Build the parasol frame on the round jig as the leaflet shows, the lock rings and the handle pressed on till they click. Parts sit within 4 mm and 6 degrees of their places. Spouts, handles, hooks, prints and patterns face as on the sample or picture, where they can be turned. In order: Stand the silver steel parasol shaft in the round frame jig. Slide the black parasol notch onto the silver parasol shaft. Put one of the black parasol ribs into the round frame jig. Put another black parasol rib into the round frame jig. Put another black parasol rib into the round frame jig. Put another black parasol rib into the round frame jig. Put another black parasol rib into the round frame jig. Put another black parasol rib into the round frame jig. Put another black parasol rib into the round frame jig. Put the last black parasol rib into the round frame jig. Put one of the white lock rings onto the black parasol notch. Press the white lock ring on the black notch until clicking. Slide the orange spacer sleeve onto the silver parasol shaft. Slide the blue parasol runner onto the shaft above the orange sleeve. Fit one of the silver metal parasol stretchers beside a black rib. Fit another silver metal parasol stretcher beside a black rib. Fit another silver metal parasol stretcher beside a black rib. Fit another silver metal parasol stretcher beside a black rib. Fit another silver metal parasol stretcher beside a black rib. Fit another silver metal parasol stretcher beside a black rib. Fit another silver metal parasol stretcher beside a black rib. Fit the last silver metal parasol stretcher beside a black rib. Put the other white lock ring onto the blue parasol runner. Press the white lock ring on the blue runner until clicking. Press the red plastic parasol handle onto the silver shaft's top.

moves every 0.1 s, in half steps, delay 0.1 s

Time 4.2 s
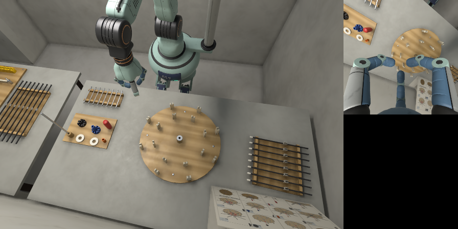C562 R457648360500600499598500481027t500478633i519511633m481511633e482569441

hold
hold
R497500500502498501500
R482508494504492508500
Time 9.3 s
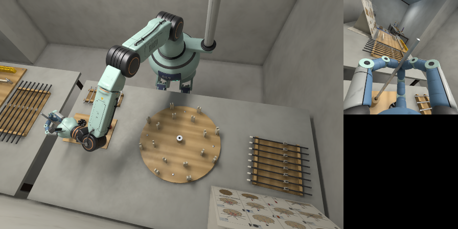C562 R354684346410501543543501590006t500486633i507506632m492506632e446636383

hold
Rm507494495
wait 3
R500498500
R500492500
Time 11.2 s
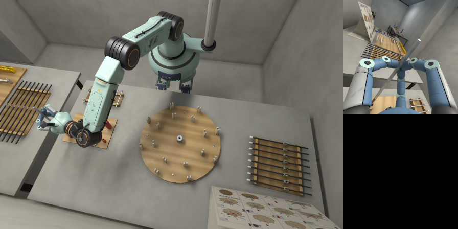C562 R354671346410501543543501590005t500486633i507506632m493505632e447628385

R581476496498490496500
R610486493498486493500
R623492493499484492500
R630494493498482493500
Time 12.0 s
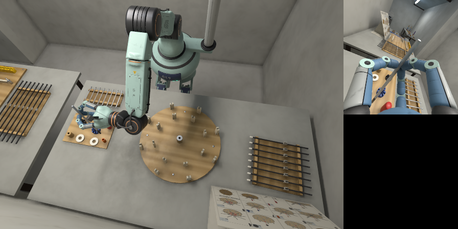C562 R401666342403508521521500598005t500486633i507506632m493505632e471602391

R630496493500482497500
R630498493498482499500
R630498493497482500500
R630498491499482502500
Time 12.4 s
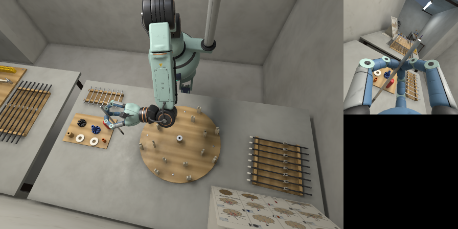C562 R429665341401509507507501600005t500486633i507506632m493505632e485596395

R629496492500484503500
R630496493500484503500
R630498491500482503500
R630498491499482504500
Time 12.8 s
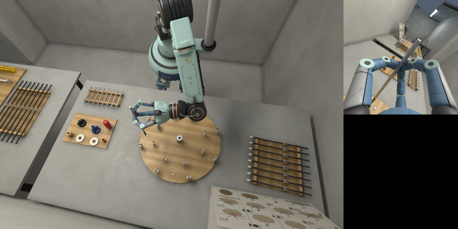C562 R457664338401508493493501600005t500486633i507506632m493505632e497595397

R629500492498482506500
R628502494500482507500
R618504494500484507500
R603512493500488507500
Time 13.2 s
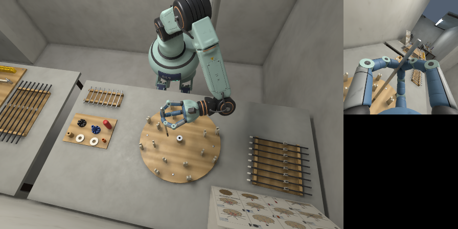C562 R484664336402503480480501598005t500486633i507506632m493505632e511598398

R566526495499492504500i494493494
R530534497
R508522499
hold
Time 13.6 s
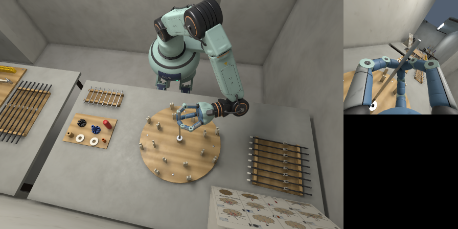C562 R497669335403500475475501597005t500486633i507505632m493505632e520604396

hold
hold
hold
R498506503502498501500
R496512505
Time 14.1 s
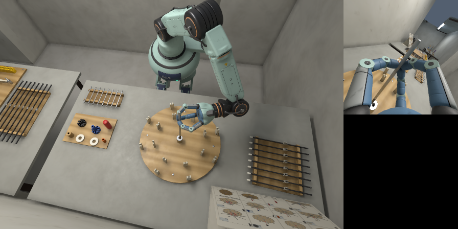C562 R497669335403501475475501597005t500486633i507505632m493505632e520605395

R495516504504500501500
R495518504
R498520503
R499522502
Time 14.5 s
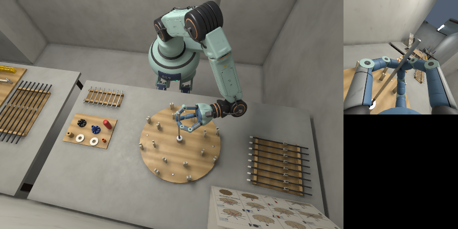C562 R496673336403500474474499597005t500486633i507505632m493505632e520606395

R500528500
R500534500
R500536500
R500534500
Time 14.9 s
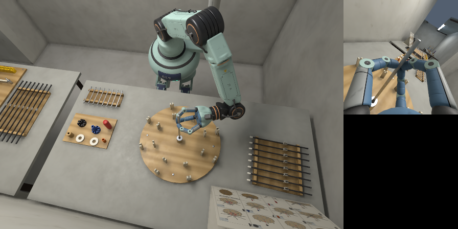C562 R496679336403500475475499597005t500486633i507505632m493505632e522610392

R500526500
R500516500
R499508502
hold
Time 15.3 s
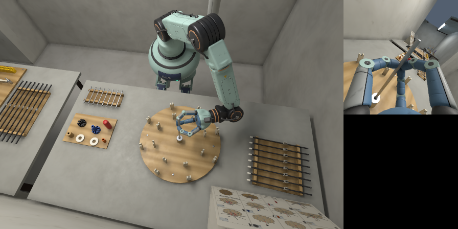C562 R496684336403500475475499597005t500486633i507505632m493505632e523614390

R500500500501500498500
hold
Rt500506496i495495496m506497496
Rt500502499i498498499m502499499
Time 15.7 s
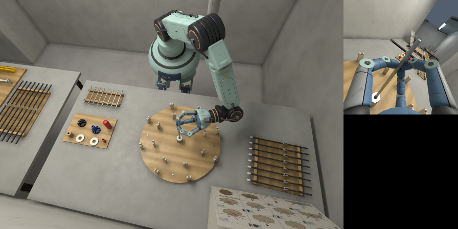C562 R496685336403501475475499597006t500486633i507506632m493505632e523614390

Rt500499500i501500500m499500500
Rt500497500i503501500m497501500
Rt500495500i505502500m495502500
Rt500491500i512506500m488506500
Rt500493499i510505500m490505500
Rt500498499i506503500m494503500
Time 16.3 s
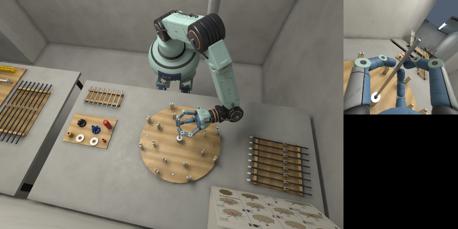C562 R496685336403501475475499597022t500478633i515509632m485509632e523614390

Rm498501501
Rt500502500
hold
hold
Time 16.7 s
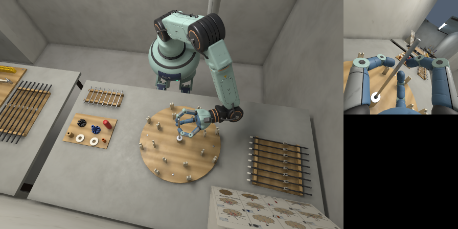C562 R496685336403501475475499597027t500478633i518511632m481511633e523614390

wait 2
R502500501
R513500502
R525500507
R540496510
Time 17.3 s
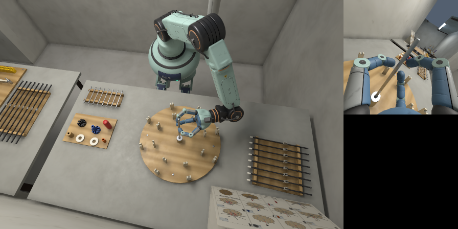C562 R497685337403501475475499597027t500478633i518511632m481511633e524614391

R546492512
R539490512
R530488507
R515492504
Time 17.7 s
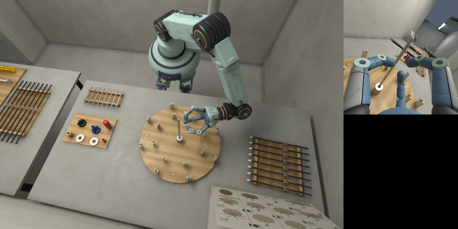C562 R505683339403501474474499597027t500478633i518511632m481511633e528614393

hold
hold
Rt500505501i497498501m503498501
Ri506503503m494503503
Ri506503503m494503503
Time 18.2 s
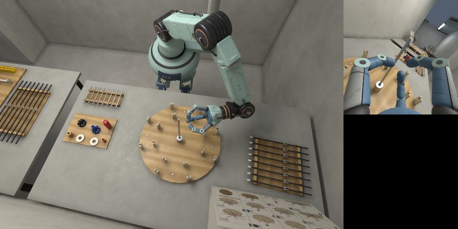C562 R507682339403501475475499597026t500480633i518511632m482511633e529614393

Rt500501501i506503503m494503503
Ri506503503m494504503
Ri506503502m494504502
Ri506503502m494503502
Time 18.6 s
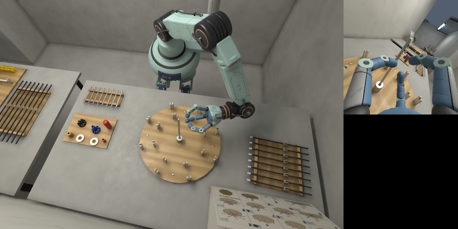C562 R507682339403501475475499597033t500483634i524514636m475514637e529614393

Ri506504502m495502502
Ri506504502
Ri506503502m498502502
Rt500500499i505502502m498502502
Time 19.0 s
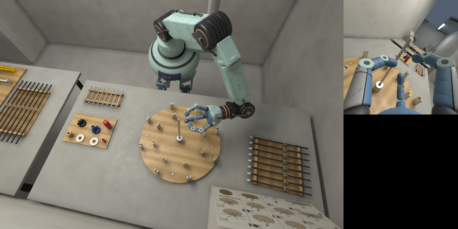C562 R507682339403501475475499597043t500483634i531518639m469517639e529614393

Ri504502501
R499500502498500499500i503502501m498501501
R490498513488502489500i503502501m498501501
R481496526479504474500t500499501m498501501
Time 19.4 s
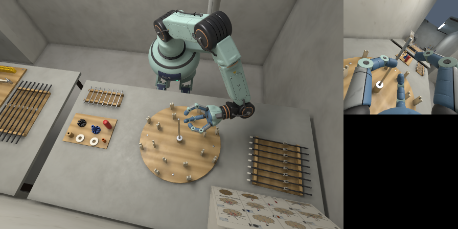C562 R507682340403501475475499597049t500483634i536521640m467519641e529614393

R470492540466506459500t500499502i502501501m498501501
R460490550457512447500t500499503i501501501m498501501
R451490551454518445500t500498503i501501501m498501501
R445492549453524442500t500498503i501501501m498501501
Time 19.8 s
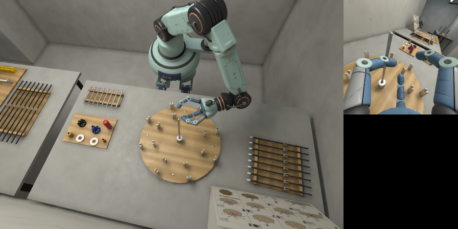C562 R501682348405522476483528594053t500482636i539522642m465520643e522600400

R440492543455528443500t500498504i502501501m498501501
R434490538455534446500t500498504i502501501m498501501
R426492532457538447500t500497504i502501501m498501501
R421492525459540449500t500496504i502501501m498501501
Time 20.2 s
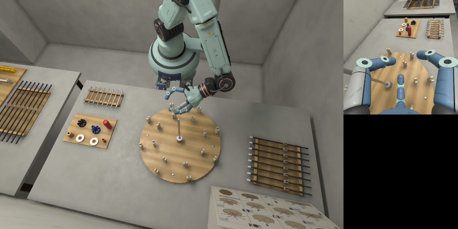C562 R490681357415549481515557581057t500480640i540523643m463521644e505583414

R414492518462542451500t500496504i502501501m498501501
R408492513462546451500t500495503i502501501m498501501
R404494508465548453500t500496502i502501501m498501501
R402496504468550456500m498501501
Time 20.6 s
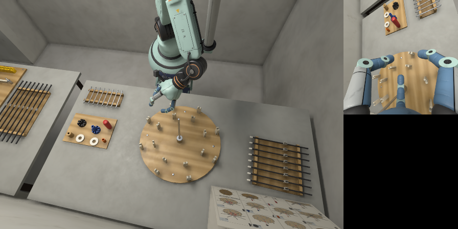C562 R470680362436576485564563544065t500474645i543525644m461523645e489573430

R399500501470550457500i502501501m498501501
R397502500471552458500
R394504498474554458500i502501501
R394506495477552460500i502501501
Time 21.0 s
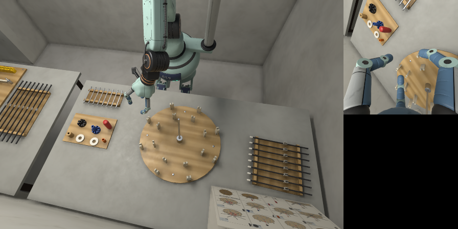C562 R449681363459590486591542501070t500472646i545526645m458524646e483570439

R392510494479552462500i502501501
R392512494482554461500i502501501
R394516495482554461500i502501501
R394520498483554460500i502501500
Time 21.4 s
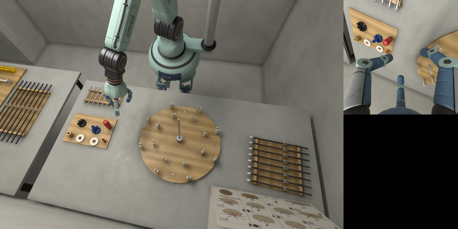C562 R426682361482597483591510459072t500472646i548528646m458524646e475573433

R393524499486556459500i502501500
R394528500489556459500i502501500
R398534506489554459500
R400538510489554459500
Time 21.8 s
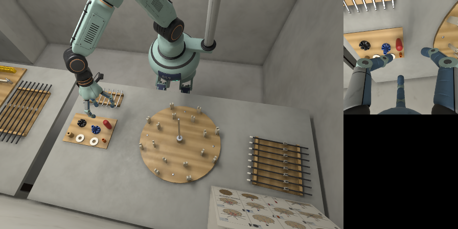C562 R403688361504597476564479426074t500472646i550529647m458524646e457581424

R402544514493554457500i502501500
R404550518494552455500
R408558523495552454500i501501500
R413562525495550454500i501501501
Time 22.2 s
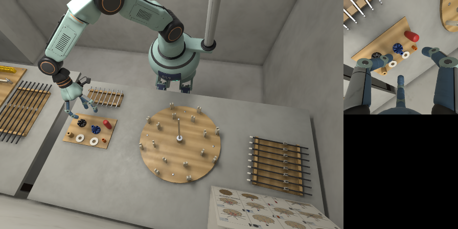C562 R382697364523591465521460411075t500472646i552530647m458524646e434596421

R426566519497544458500
R443568512499534464500i501501501
R472560501500520477500i502501500
R495546494500510490500i503501500
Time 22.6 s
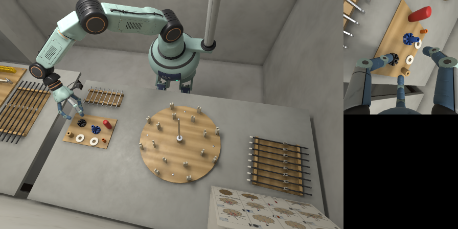C562 R367709367536581454481458411076t500472646i553531648m458524646e414618423

R503524492
Ri502501500
Ri502501500
hold
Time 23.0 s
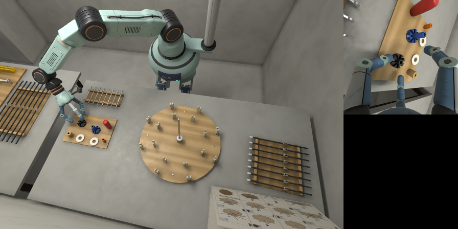C562 R366717366539578451472460413078t500472646i555532648m458524646e411623423

Ri502501500
hold
Ri502501500
hold
R501502498
R504506495499500502500i502501500
R506512489
R510522483
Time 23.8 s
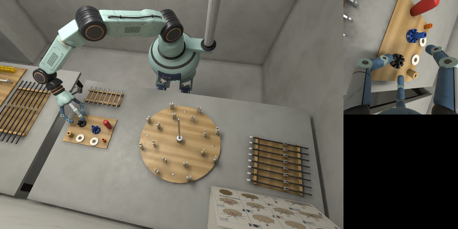C562 R366717366539578451472460413080t500472646i559534648m458524646e411623422

R516530479502502501500i502501500
R513526482
R507516490
R504510495i502501500
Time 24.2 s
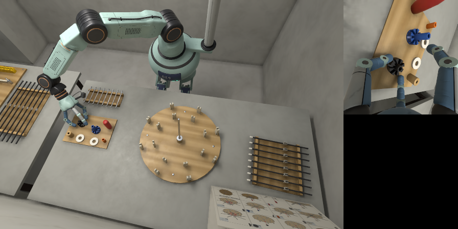C562 R368722362538579451472460413082t500472646i561535648m458524646e412625420

R501502498
Rt500499501
Ri502501500
Rm505497500
Rt500503501i502501500
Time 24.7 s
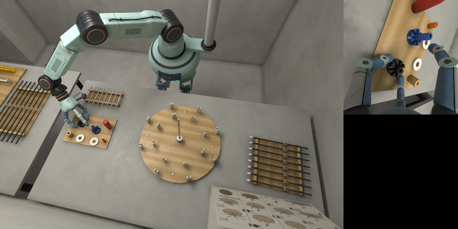C562 R369723362538579451472460413084t500472647i564537648m458524646e412625419

Rt500503502i502501500m505497500
Ri502501500m505497501
Ri502502500
Ri502502499m502499500
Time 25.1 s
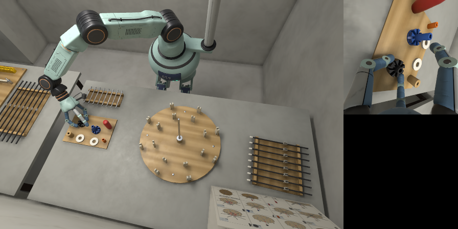C562 R369723362538579451472460413080t500475648i567538648m464521647e412625419

Ri503502499
Rm502499499
Rm503498499
Ri502501500
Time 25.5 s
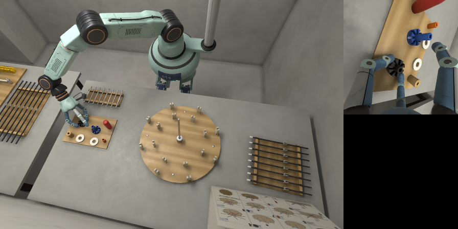C562 R369723362538579451472460413081t500475648i569540647m465520647e412625419

Rm503497499
hold
Rm502497500
R501498498m501498501
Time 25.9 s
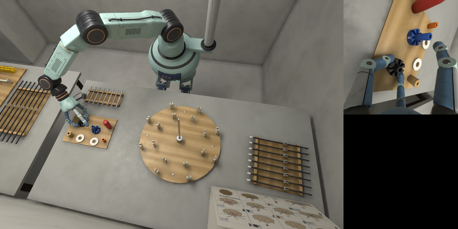C562 R369723362538579451472460413082t500475648i571541647m466519646e412625419

R501476498
R507450498t500501500m501499501
R535430494500496500500t500502500
R564422488500494500500m501500500
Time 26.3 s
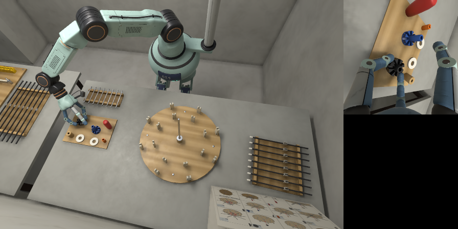C562 R370716361538579451472460413082t500474649i571541647m466519647e413622420

R590428483500494500500t500503501m501500499
R606440480500492500500m499501499
R611446479500490500500m498501499
R614448478501492498500
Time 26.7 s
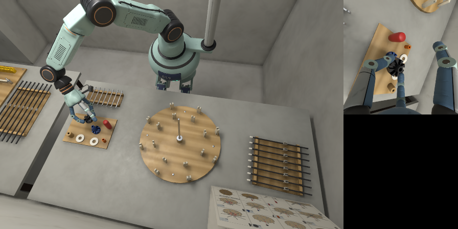C562 R391702357540579453477459412082t500476650i571541647m465521647e427604419

R614450478501492498500m502498500
R614450478501490498500m504497500
R614450478501490498500m505496500
R614450478501492498500m506496499
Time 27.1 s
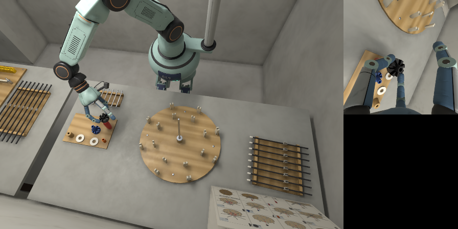C562 R416691353542579456482460410082t500477650i571541647m465520647e444590419

R616450480501492498500
R613450480500490497500
R612450477500490497500m503497499
R612450477500492500500m501497499
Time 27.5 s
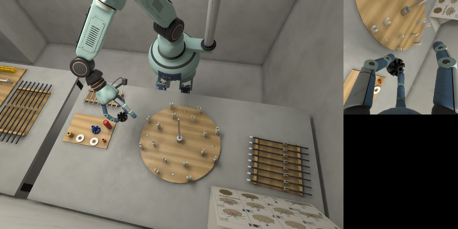C562 R441680348545579459488460409081t500475650i571541647m467520647e460580423

R614450478500492500500
R616448480500490497500
R611450479500490497500
R611450479500492497500
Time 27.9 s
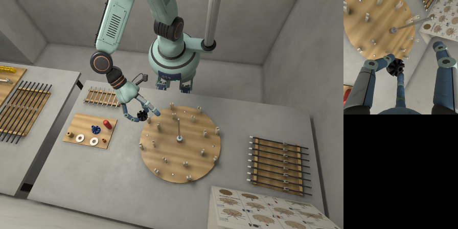C562 R463670344547579462493460409081t500476650i571541647m466519646e473574430

R614450478500492497500
R611454479498492499500
R604462478498492499500
R589474482500494497500
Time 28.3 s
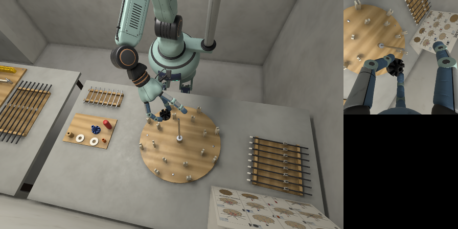C562 R491658339550579465498460408081t500476650i571541647m466519646e480571435

R558498489500496497500
R528520493
R508520496
hold
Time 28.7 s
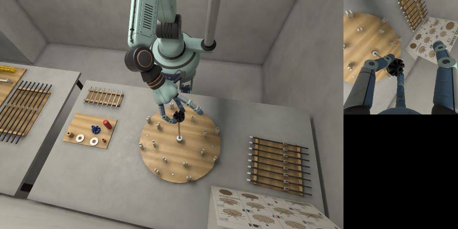C562 R502658337552578466500460408081t500476650i571541647m466519646e482571435

hold
hold
hold
R497508500501496498500
R494514501502494497500
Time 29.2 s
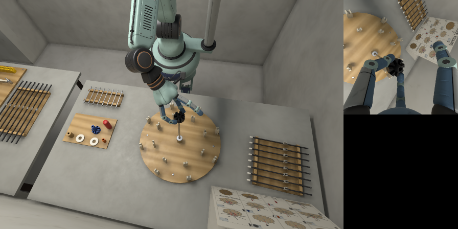C562 R502659336552578466500460408081t500476650i571541647m466519646e481571434

R494518501
R499520502
R500520503
R500520500
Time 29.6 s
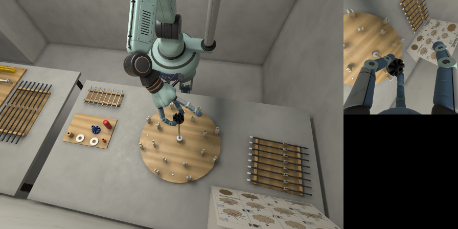C562 R501663337554578468502461408081t500476650i571541647m466519646e481572431

R498526499
R500534500
R500554500
R500572500
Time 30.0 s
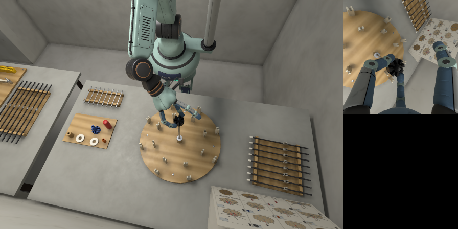C562 R501669337554578468502461408081t500476650i571541647m466519646e480573429

R500584500
R500586500
R500586500
R500584500
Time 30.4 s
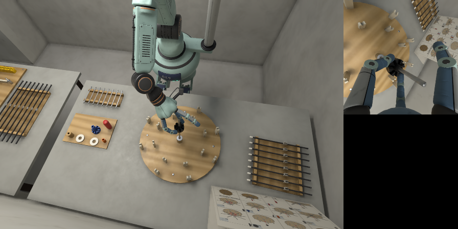C562 R501686337554578468502461408082t500476650i571541647m466519646e478578419

R500586500
R500580500
R500564500
R499546502
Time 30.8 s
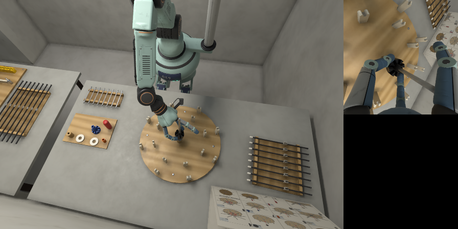C562 R501703337554578468502461408082t500476650i571541647m466519646e476586407

R500530503
R502518501
R500510500
R500502500m501501501
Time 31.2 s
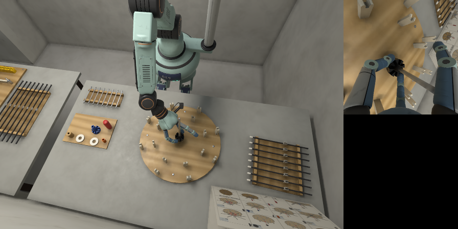C562 R501712337554578468502461408082t500476650i571541647m465519646e475590402

hold
Rm501501501
Rm502499500
Rm502498499
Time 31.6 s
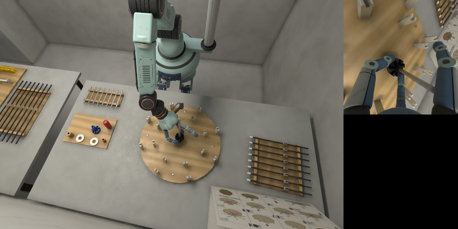C562 R501713337554578468502461408082t500476650i571541647m465521647e475590402

Rt500496499m494503500
hold
Rm493504501
Rt500496499m495503500
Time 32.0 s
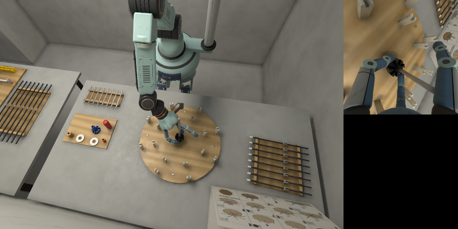C562 R501712337554578468502461408086t500474649i571541647m462523647e475590402

Rt500497499m497501500
Rt500498498m499500499
Rt500500498
Rt500501499
